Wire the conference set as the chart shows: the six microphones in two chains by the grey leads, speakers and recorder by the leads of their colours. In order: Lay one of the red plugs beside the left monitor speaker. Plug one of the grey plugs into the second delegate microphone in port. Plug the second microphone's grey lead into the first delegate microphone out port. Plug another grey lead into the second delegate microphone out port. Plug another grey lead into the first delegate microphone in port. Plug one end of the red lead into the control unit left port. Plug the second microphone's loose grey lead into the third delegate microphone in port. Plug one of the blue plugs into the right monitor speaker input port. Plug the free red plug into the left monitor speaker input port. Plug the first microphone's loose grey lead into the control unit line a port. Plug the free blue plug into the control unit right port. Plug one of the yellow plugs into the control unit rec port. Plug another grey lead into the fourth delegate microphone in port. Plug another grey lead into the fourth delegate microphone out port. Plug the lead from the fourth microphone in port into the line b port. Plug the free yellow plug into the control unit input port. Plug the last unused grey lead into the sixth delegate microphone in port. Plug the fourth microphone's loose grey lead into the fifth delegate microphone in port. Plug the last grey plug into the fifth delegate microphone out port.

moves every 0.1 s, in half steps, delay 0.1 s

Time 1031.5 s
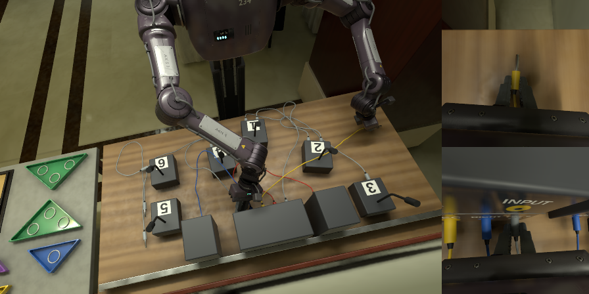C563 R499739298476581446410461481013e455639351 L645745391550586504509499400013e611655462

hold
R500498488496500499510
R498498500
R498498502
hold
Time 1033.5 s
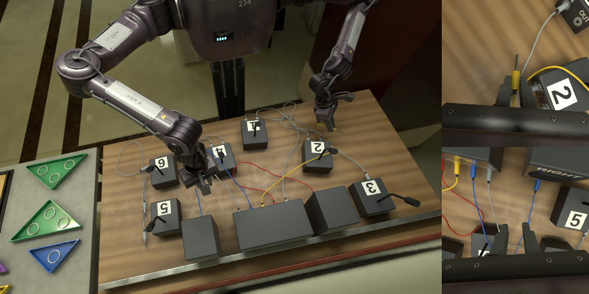C563 R466697313511599495416507446023e402604358 L590726378534587464444488418013e615646467

R400486492500452480500 L405486453499536506500
R395494493497450485500 L409484445501536506500
R395502495492448488500 L412482440501536506500
R394512501490446490500 L417482435502536509500e416604451
R394518508489446492500 L420484431504536509500e402602431
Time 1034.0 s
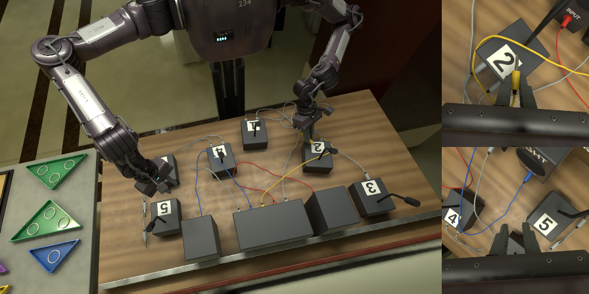C563 R438696311527596501453514413023e384607373 L565722362515589456420484442013e601669458

R399526517489446494500 L425486428506534511500e400586409
R405534528493446495500 L429490425508532512500e420556388
R412542544496446497500 L430492423508532512500e454522375
R420548555498448500500 L426492422507530514500e489490373
R426554565500454500500e488524518 L429496425507528514500e508468379
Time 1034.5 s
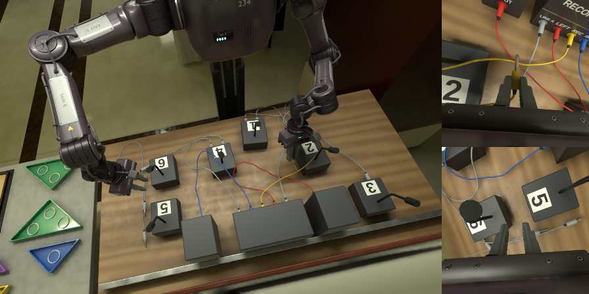C563 R412707320529595510501510401023e378610381 L545719340492592462408478467013e585680429

R433556568500458498500e488528518 L431498425508526512500e510456388
R439558571499460494500e488524518 L431498425504522511500e500454398
R443560570498462487500e491522516 L427498426500518510500e478468418
R446562569498466481500e495528513 L421500435493510507500
R451562564497468475500 L414500442485502503500
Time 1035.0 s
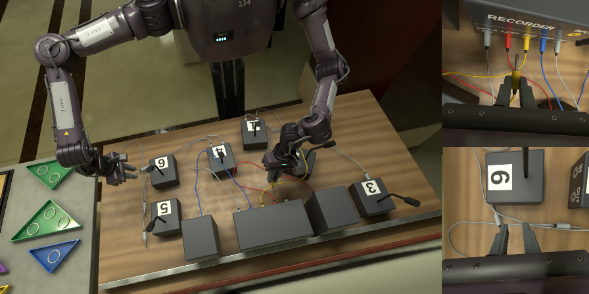C563 R395724338533592520538507408023e374617387 L525720320477592467405471485013e581671404

R460554555499474475500 L408500451477492502500
R471540541500480480500 L409502464474486499500
R485520524500488488500 L427502477474484497500
R498504510 L448498486478486498500
L473496495487492502500
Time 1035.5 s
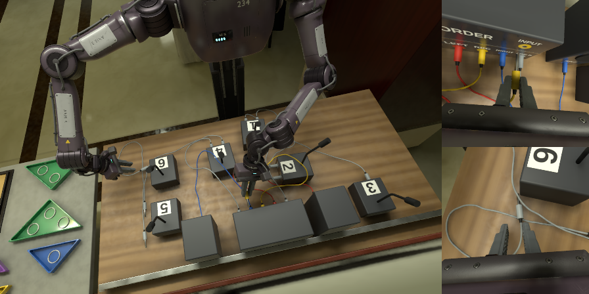C563 R388734347543586526552500415023e376621384 L503721310484583447406470481013e574673401

L492498500496496501500
hold
hold
hold
hold
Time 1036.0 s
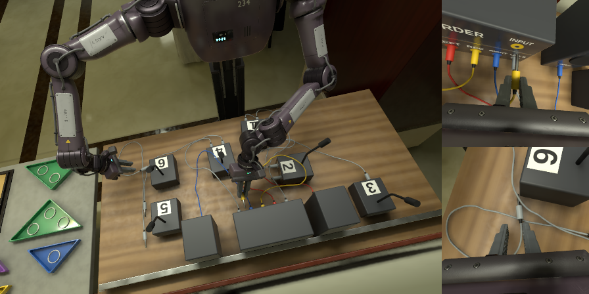C563 R388733347543586526552500415023e376621384 L502721310485582445407469480013e574673401

R504496503
R505496503
hold
hold
hold
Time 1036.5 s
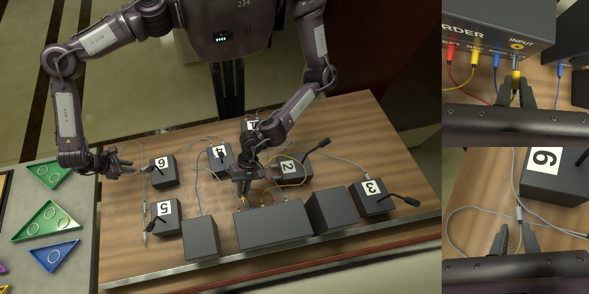C563 R388733347543586526552500415023e376621384 L502721310485582445407469480013e574673401

R519508508 L505498495500502502500
R538520514500498500500 L506498489
R547536518 L507498483
R547544518498498500500 L506498479
R530538512 L507498473
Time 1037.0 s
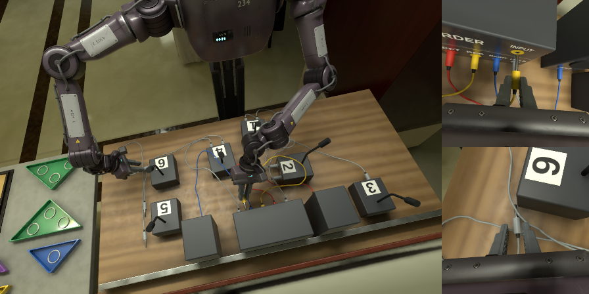C563 R397741350543586527553500415023e377623384 L503721306484582446407469481013e573672400

R509526504 L508498469
R491512496500500502500 L509496467
R482502490 L509496465
R476500485 L509496463
R481500484500500500494 L509494463
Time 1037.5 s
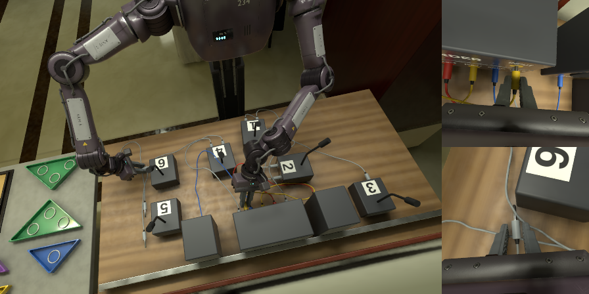C563 R395744349542587526554500416023e379626381 L504722300483583447407469481013e569670396

R495500493 L508494471
R509500504
R511500504
hold
R502500500
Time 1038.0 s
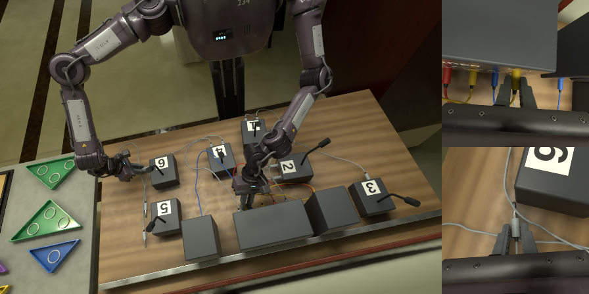C563 R395744349542587526554500416017e379626381 L504722299483584448407470481013e569669395

R502500500500500500483
hold
hold
hold
hold
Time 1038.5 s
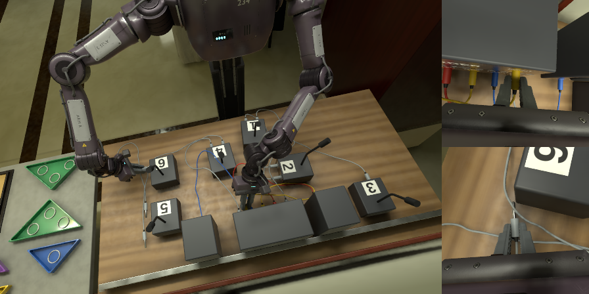C563 R395744349542587526554499416013e379626381 L504722299483584448407470481013e569669395

hold
hold
hold
R501500496
hold
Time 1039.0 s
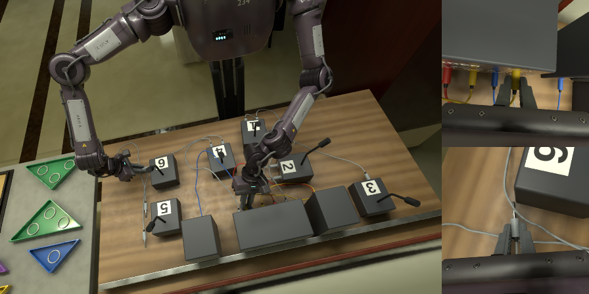C563 R395744348542587526553499416013e379626381 L504722299483584448407470481013e569669395

hold
hold
L504494489494498501510
L502494498
L502494500
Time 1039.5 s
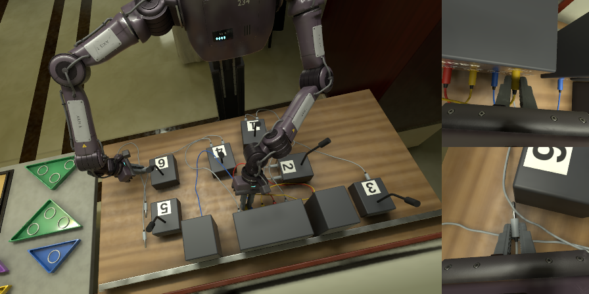C563 R395744348542586527553500415013e379626380 L504722299483583447407469481013e569670395

hold
hold
L502494509
L504476521502504498500
L506458534507510497500
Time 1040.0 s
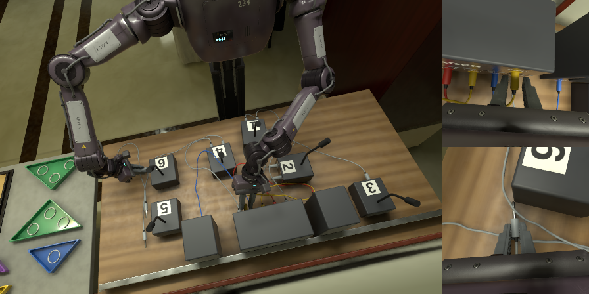C563 R395744348542587527554500416013e379626381 L504719300483583446407469482023e570670397

L511454539511520494500e493498495
R502502502 L515462540518530491500
L520468535520536492500
L520478533520538492511
L519484528518534489500e490464459
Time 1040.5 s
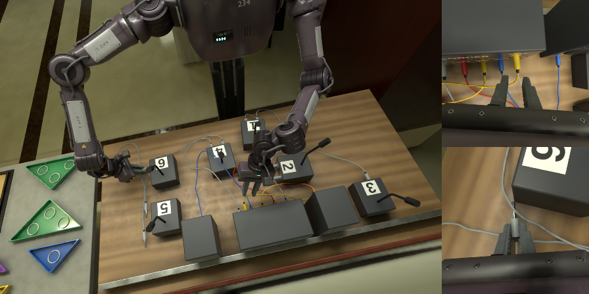C563 R395744348542587526553500415013e379626381 L508710310477590464403477504023e568668393

L515486525516532489522e518440449
L521490527516532489500e550410443
L531494531516534489514e556398446
L537496532517534487500e541406457
L536498534515536487511e525418466
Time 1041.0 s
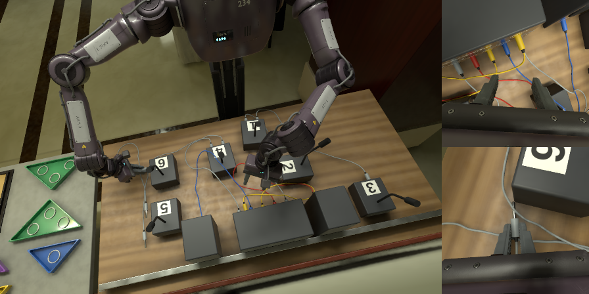C563 R395744348542587526553500415013e379626381 L514707317479597485406485532055e578647381

L534502533513536486500e515430474
L535504531513536486511e506442481
L537506532511534486500e501450484
L539508530511534486511e498456487
L537512530509534485500e493462486
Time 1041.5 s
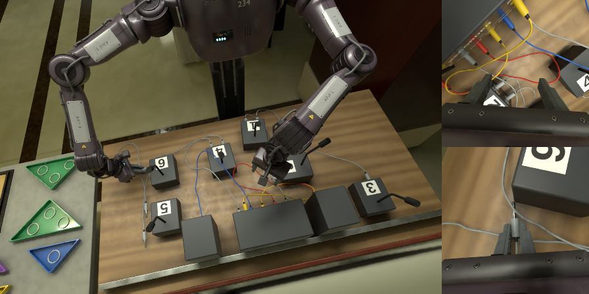C563 R395744348542587526553500416013e379626381 L524709325490599501420491560088e581632376

L535514529509536485511e488470487
L533516529509536485500e488468489
L535518527507534485511e483464484
L536518525505534483500e480462486
L534520525505534483500e480464490
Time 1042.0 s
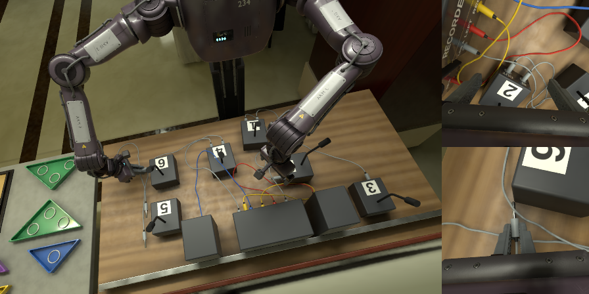C563 R395744348542587526553500415013e379626381 L533714332506599509444496583110e579622373

L534522525505534485500e480468490
L536522524503534484500e476464487
L536522524504534482500e470466488
L534522523502534482500e471474490
L530520522501530484500e477488493
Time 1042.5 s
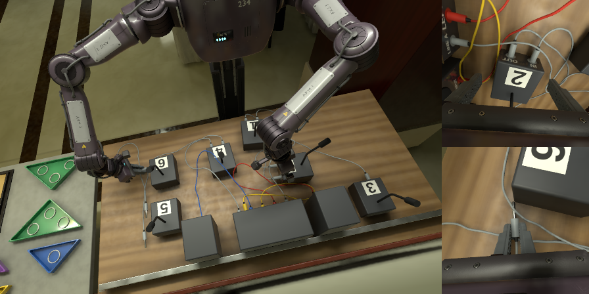C563 R395744348542587526554500416013e379626381 L543721338525596508473499596110e573613371

L525516519500524488500
L516510511500514492500
L507504505
L504500503
hold
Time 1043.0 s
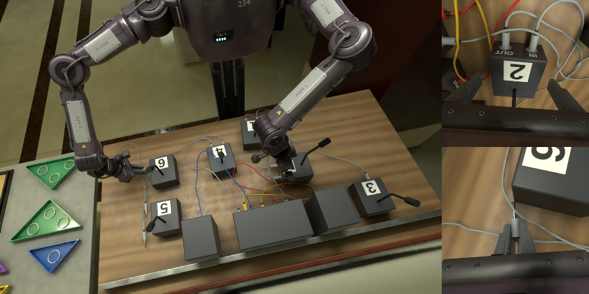C563 R395744348542587526553500416013e379626381 L546723340532595505485500599110e572613370

hold
L503508505
L509520508500502500500
L511526506
L507524504
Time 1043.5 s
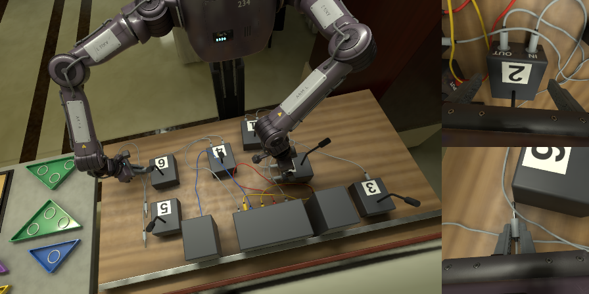C563 R395744348542587526554500416013e379626381 L548727341532594504486500599110e572615371

L504524503
L502524502
L502526502
L500528502
L500522502
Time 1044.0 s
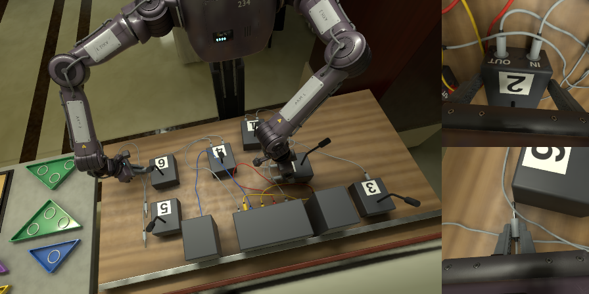C563 R395744348542587526554500416013e379626381 L548734341532594504485500599110e571620370

L502510502
hold
L502498502500500502488
hold
L502498502500500500500
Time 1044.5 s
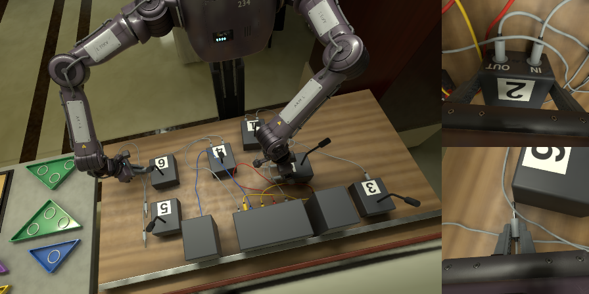C563 R395744348542587526553499416013e379626381 L548736341532595504486500599110e571621370

hold
hold
hold
hold
hold
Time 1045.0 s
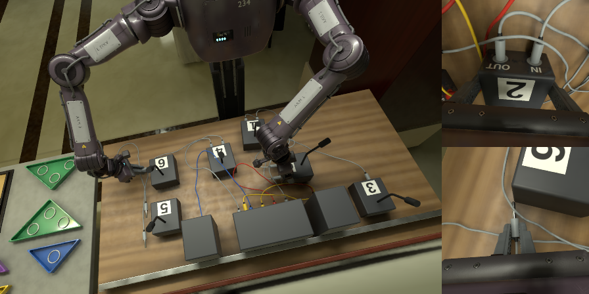C563 R395744348542587526553500416013e379626381 L548736341532595504486500599104e571621370

L504498503500500500490
L509498504
L519498506500504500500
L529498510500512500500
L538498512500518498500e533500511
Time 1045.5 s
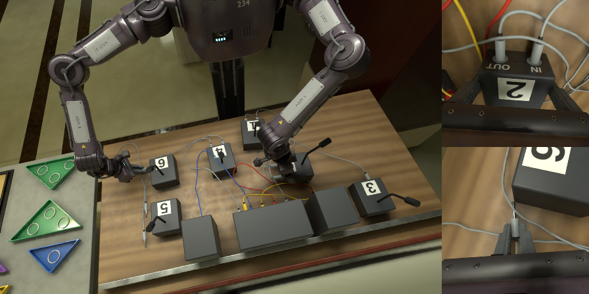C563 R395744348543586526553499416013e379626381 L549736342531595503490500599104e573620371

L544496513500524498500e535500511
L548496516501534496500e544500517
L546496517499542496500e547498520
L544494517498544498500e556502527
L548494516499544496500e562510535
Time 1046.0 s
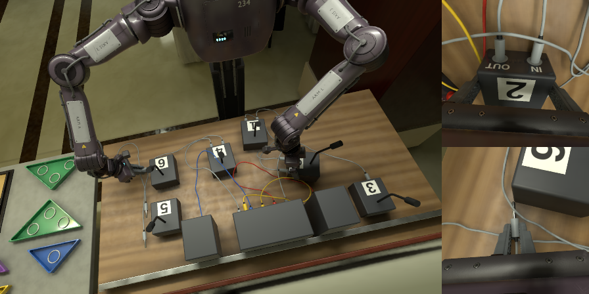C563 R395744348542587526554499416013e379626381 L559736347530595493522500597104e587620377

L546494515500546498500e561512541
L540496516500546498500e559508542
L533494517500544498500e555500542
L530494514498544498500e550502545
L520494512498544498500e545500542
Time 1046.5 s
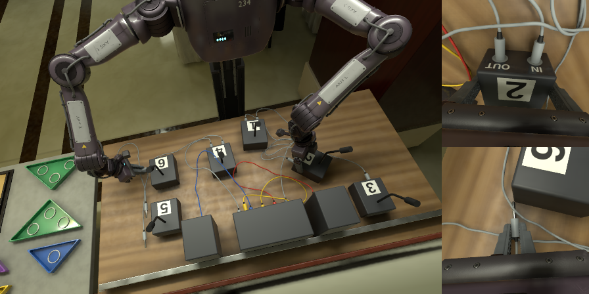C563 R395744348542587526553500415013e379626381 L569736351525595480561500579104e604622389

L514494513498544498500e540506545
L508492512500546500500e541504549
L505492513500546500500e535502548
L504492511498546500500e535500548
L506492509498546500500e529502549
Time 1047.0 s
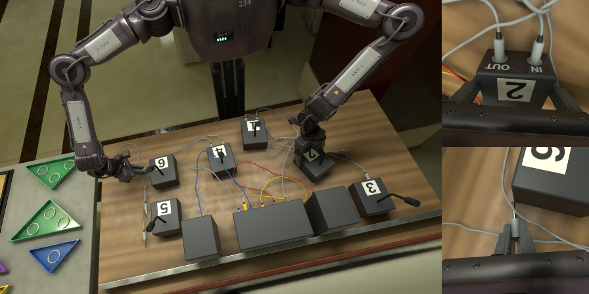C563 R395744348542587526553500415013e379626381 L572736353515595472588500547105e615623402

L506492509498544500500e529500549
L504492509498546500500e527502550
L506492509498546500500e522498545
L507492507498544500500e517492536
L507492505498540500500e514494531
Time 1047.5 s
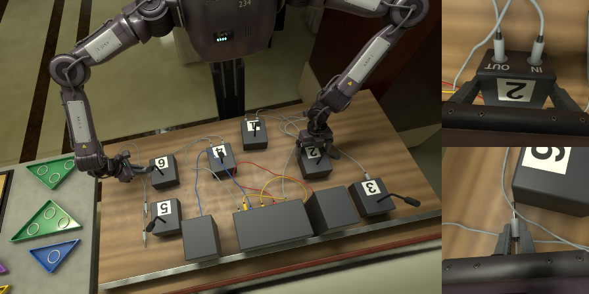C563 R395744348542587526553500415013e379626381 L574736355502595468600500506104e621623415

L505492505498532500500e511502529
L503494505498524500500e506504520
L501494504498518500500
L502494502
L502494502500504500500
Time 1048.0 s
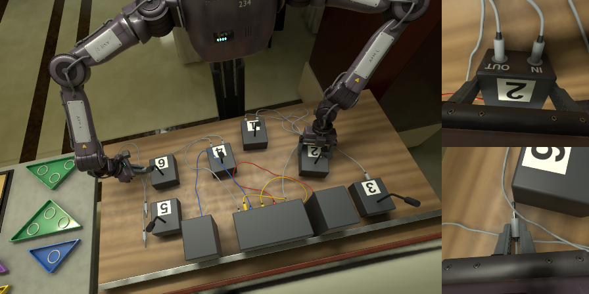C563 R395744348542587526553500415013e379626381 L575736356495595468599501486104e623623419

hold
hold
L500494502500500500510
hold
hold
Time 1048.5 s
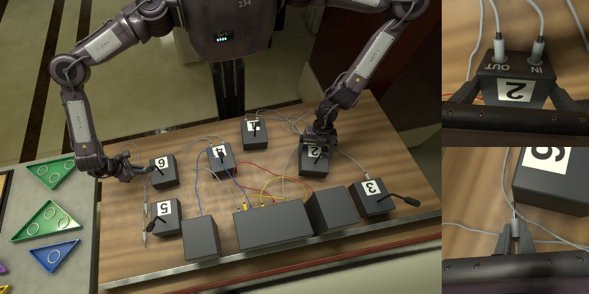C563 R395744348542587526553500415013e379626381 L575736355495594468599501485109e623623419

hold
L501496506
L503476507
L503452507500498498500
L499450516506482499500
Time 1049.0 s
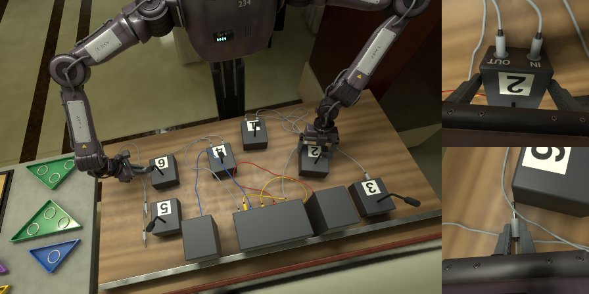C563 R395744348542587526553500415013e379626381 L575730356495595468599500486110e624621422

L496458522512462500460
L493474523514454501460
L494490521514454501460
L494498521514452501500
L494500521514452503460
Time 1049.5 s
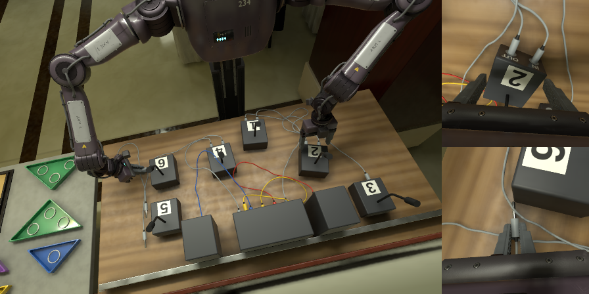C563 R395744348542587526553500415013e379626381 L574724362505598480597501526080e622620417

L492500521513452505460e486500467
L492500521513452507460
L492500519511452506471
L492502519511452506500
L492502519509452508500
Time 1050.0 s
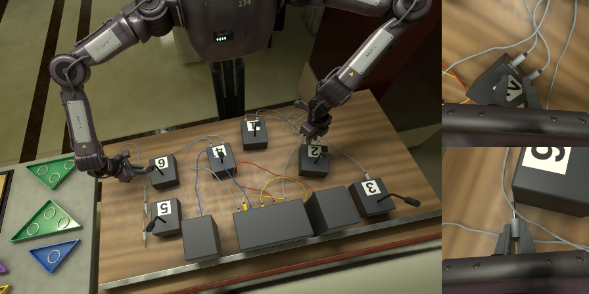C563 R395744348542587526553499416013e379626381 L571725367505600494575500566022e620621411

L490502518506452509500
L490502518506452509500
L491502516506452509500
L491502516506452509500
L491502516504454509500
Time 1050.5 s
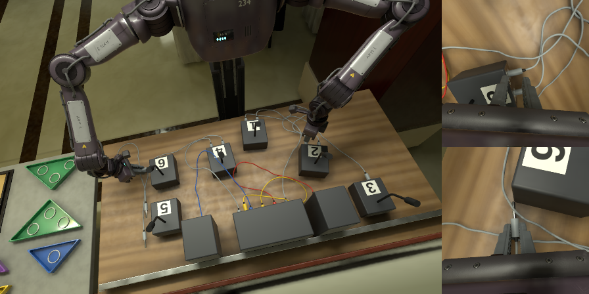C563 R395744348542587526553499415013e379626381 L569725371498600501538500593022e620623414

L493502513502464509500e504500511
L496500509501476506500e504496509
hold
hold
L500500502500500500500
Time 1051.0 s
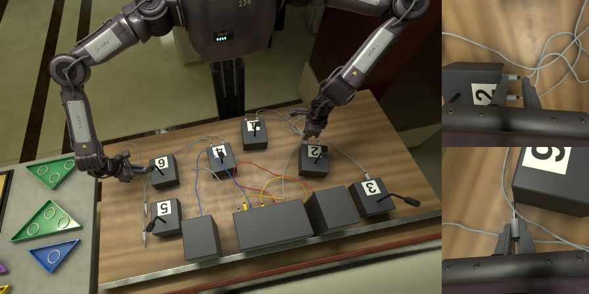C563 R395744348542587526553499415013e379626381 L567726373493600501519500598022e621623416

hold
R500500502500500502500 L498498500
R489494496496500507500 L482486488499498504500
R476488487491500513500 L462470474500494508500
R465484481489502516500 L442456462502492511500
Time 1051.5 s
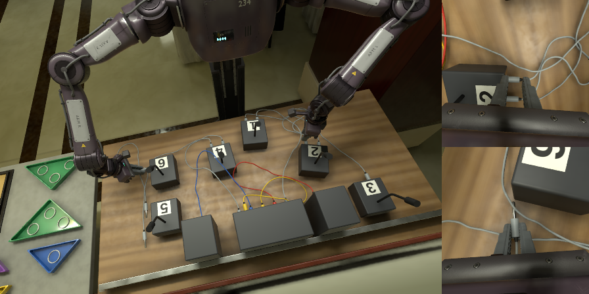C563 R393743346538589524553500416013e378624382 L563723370490599501517500599022e620623414

R459482480491504516500 L428448453504492513500
R471478492494512511500 L422446452503490515500
R488474508498520502500 L420446453501488515500e470490447
R496468522501528496500 L416448459499488514500e466490446
R498466530503534496500 L415448465499488514500e465492450
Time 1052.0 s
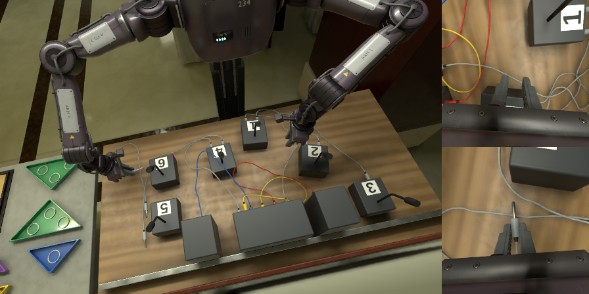C563 R386737345534593515540499409013e373620391 L542708356477597501507500600022e613621400

R504472533503536495500 L412448470501486515500
R508480532503538495500 L409450474501484515500
R512484531503538495500 L406454479499484514500
R518488532503536495500 L403456485499486514500
R520492534503536495500 L401458495499488516500
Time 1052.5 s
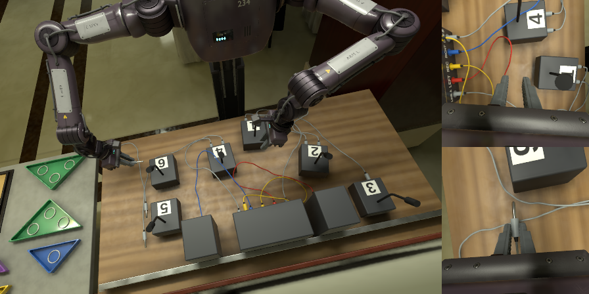C563 R388732354542591504506501400013e368616407 L516695349465594498493499600022e603621388

R522496535503536495500 L400460502496488518500e462506468
R524496533503536495500 L398466512496490520500e465508473
R524498531503538495500 L396472520496494522500
R527500530503538495500 L397484526496496522500
R529500530503536495500 L396494530498496522500
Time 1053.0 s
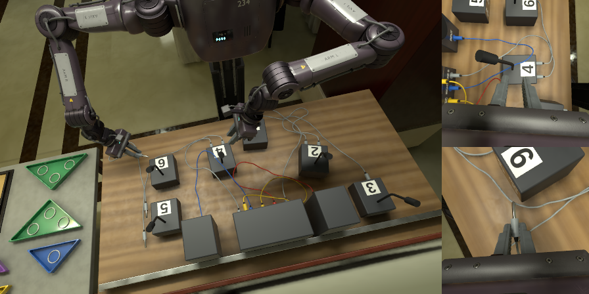C563 R394732362546589491471505404013e366613420 L487687352449586492485500599022e593625381

R529500528503536495500e499500545 L396506528498498520500
R529500526503536495500 L400520523496498518500
R532500525503536495500 L403534515495496515500e438540482
R532500523503538495500e504494529 L407546504496494511500
R533500521503538495500e503486515 L414556493498494510500
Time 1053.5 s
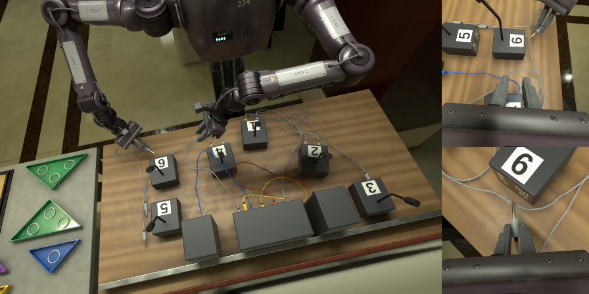C563 R402733369545587478440511421013e367612432 L459694357437577488481500598022e576636375

R533502519503536495500e500480500 L421564486499494506500
R535502517503536495500e500484490 L426570483497494504500
R536504515503536495500e498484479 L429572480497494504500
R536508513501536496500e498494471 L431574476497492504500
R537510509501536496500e497502465 L436572475497492504500
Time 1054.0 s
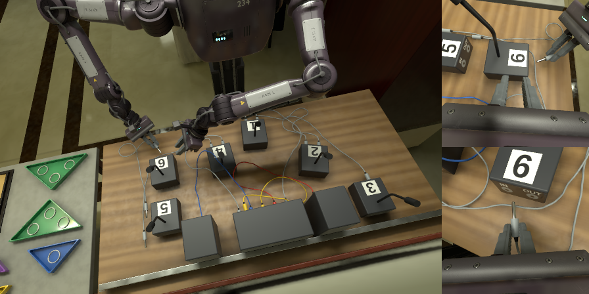C563 R411734373539585466417516446013e367608429 L437713351435574483475500597022e556647375

R537512507501536494500e496506450 L447562477498494502500
R536514505501536494500e498516440 L463548482500496502500
R532514502501530496500e499520443 L482542490
R524512501500524498500e501522455 L498538498498498500500
R514506501 L504528501
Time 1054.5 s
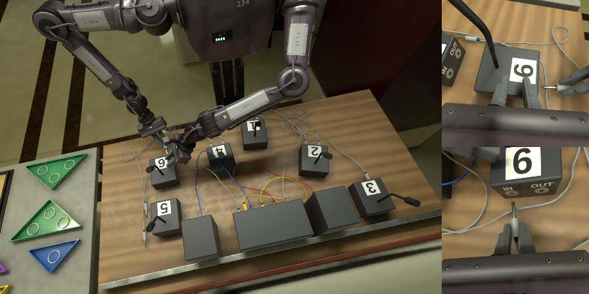C563 R420738373531585456406521474013e367612415 L427727347434573481471500596022e543653379

R505502503500504500500 L502520502
L500516502
L498522502
R498500498 L498524502
R498500498
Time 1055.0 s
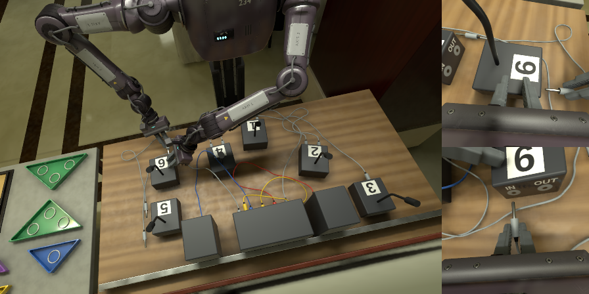C563 R421738374530585456405521476013e367612414 L428728347433572480471500596022e543654380

hold
hold
hold
hold
hold
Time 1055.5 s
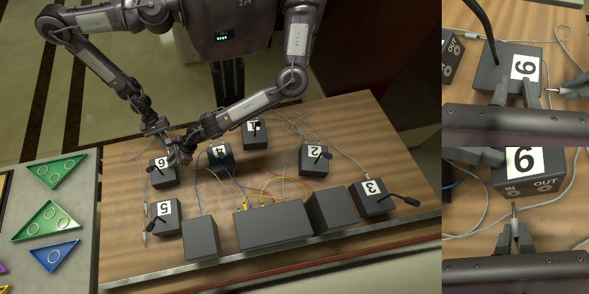C563 R421739373530585456405521476013e367612414 L428728347433572480471500596022e543654380

R496500501
hold
hold
L496524501
hold
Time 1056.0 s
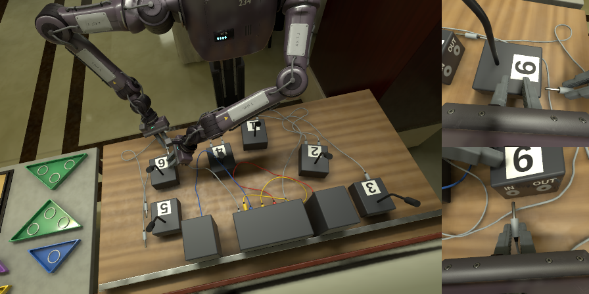C563 R420739374530585456405521476013e367612414 L428728347433572480471500596022e543654380

R499500494
R501500486
R502500478
R503500476
R503500476
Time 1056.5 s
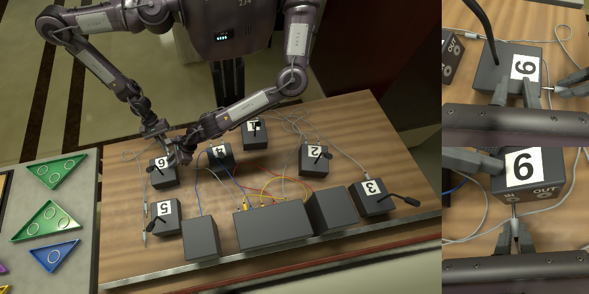C563 R421739369530585456405521476013e367613413 L428728347434572480471500596022e542654380

R505498476e500502488
R504498480500500500500e501500486 Le485502505
hold
hold
hold
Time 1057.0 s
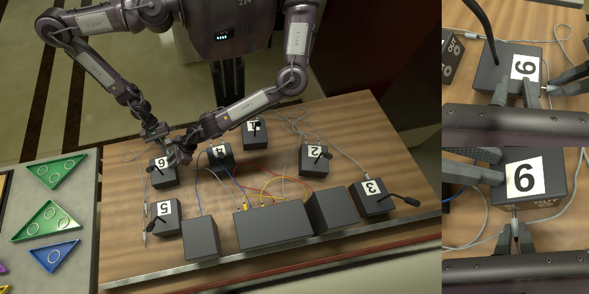C563 R422739367529585457405521476013e367613411 L428728347434572480471500596022e542653380

R502500488
R504500482496500499500
R506500471 L495524505
R507500463 L495524507
R509498455 L494524511
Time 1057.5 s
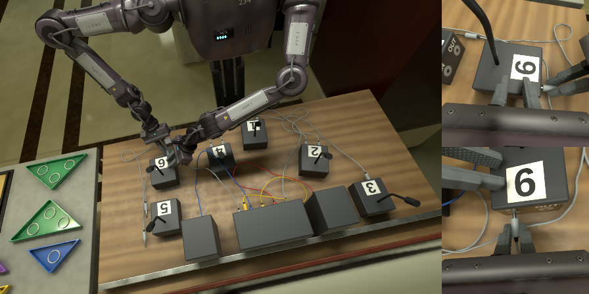C563 R423739364529585457405520476013e367614410 L428728347434572480471500596021e542653380

R510498451 L493524513
R507498463
hold
hold
R502498482
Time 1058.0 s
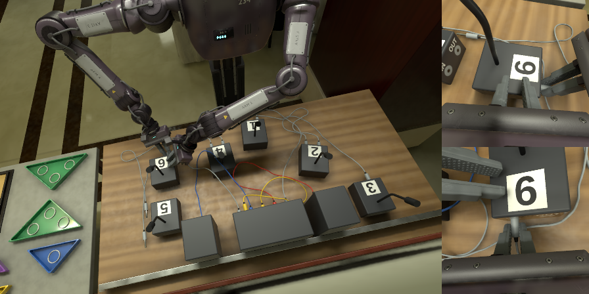C563 R423739362529586458405521476013e367614409 L428728347434572478470501595021e542654380

R499498496 L494522511
R498498500 L496510507
L502494502
L502474500
L505456503
